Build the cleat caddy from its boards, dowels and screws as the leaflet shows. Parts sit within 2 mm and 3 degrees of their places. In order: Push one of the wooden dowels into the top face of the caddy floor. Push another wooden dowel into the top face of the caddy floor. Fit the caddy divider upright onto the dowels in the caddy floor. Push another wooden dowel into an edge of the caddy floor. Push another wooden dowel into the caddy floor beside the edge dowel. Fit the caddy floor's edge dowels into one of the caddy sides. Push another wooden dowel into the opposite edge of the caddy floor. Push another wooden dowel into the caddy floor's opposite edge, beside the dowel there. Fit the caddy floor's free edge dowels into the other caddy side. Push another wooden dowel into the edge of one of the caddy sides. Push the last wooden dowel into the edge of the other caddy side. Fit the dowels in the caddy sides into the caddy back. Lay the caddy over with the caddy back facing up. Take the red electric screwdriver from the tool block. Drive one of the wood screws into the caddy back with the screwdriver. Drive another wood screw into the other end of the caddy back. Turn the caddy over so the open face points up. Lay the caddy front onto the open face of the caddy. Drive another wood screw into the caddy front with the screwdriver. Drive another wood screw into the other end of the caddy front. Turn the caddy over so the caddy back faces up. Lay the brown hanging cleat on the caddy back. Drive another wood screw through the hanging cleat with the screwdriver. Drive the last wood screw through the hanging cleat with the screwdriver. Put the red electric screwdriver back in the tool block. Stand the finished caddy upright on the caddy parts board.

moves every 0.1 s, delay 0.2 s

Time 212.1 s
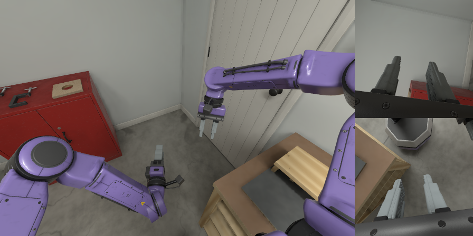C543 R530612342491594467403500526034e581527297 L482633341501497600500600503044e428569290 E485543

B500500560
B500500555
L501500500 B500500548
B500500542
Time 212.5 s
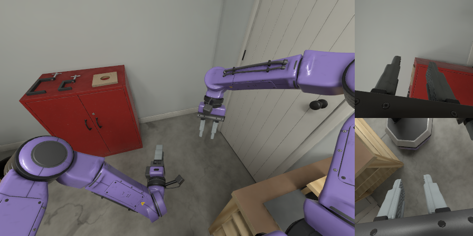C543 R530612342491594467403500526034e579527299 L482633341501497600500600503044e427569288 E485543

R501500499 B500500535
B500500528
B500500520
R501500500 L501499500 B500500512
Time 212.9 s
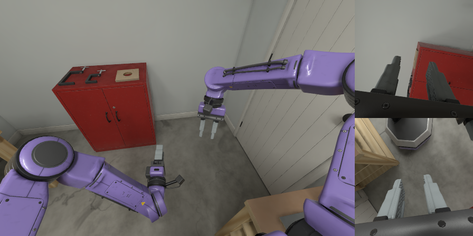C543 R530612342491594467403500526034e580527298 L482633342501497600500600503044e428569289 E485543

R502499500 L502499500 B498500505
B490500501
B476500500
B461500500
